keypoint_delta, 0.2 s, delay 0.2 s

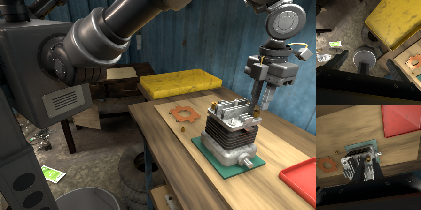R 282 242 452, 0 100 0, 36 0 -93, 23. L -148 195 1024, 0 100 0, 80 0 -61, 110. Camera 1297, 0 48 88, 100 0 0

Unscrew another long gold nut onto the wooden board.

R501522500508500479491500522 L500500500501500500500500500
